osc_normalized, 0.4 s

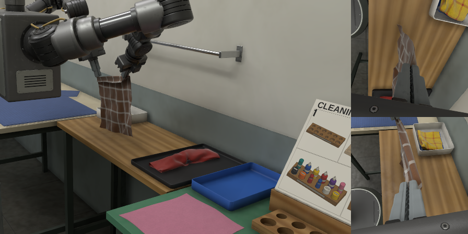R 438 -79 309, 16 72 -68, 97 0 23, 2. L 435 144 273, 24 -19 -95, 97 1 24, 2. Base. Camera -405 -1454 598, 60 75 -27, 79 -62 5

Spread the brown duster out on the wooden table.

[-0.028, -0.019, -0.009, 0.000, 0.000, 0.000, 1.00, -0.024, -0.019, 0.000, 0.000, 0.000, 0.000, 1.00, 0.000, 0.000, 0.000]
